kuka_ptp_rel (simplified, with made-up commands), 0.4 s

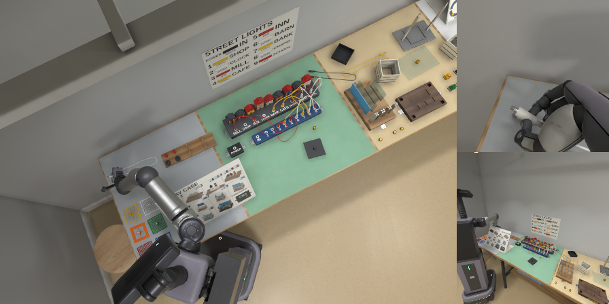R joints 99 33 27 78 33 38 -2, 635 -289 46, 53 24 -81, 40 -92 0, 1, tips 17 28 90, 15 46 91, 5 38 52, -8 36 47. Torso joints 821. Base. Camera -192 -190 1687, 16 -23 -96, -95 -30 -9

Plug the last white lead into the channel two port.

PTP_REL {A1 13.73, A2 4.15, A3 -8.20, A4 3.42, A5 -7.51, A6 -21.05, A7 -11.62}
GRIP(0.0)
SET_index({index_x -0.8, index_y 2.3, index_z 1.2})
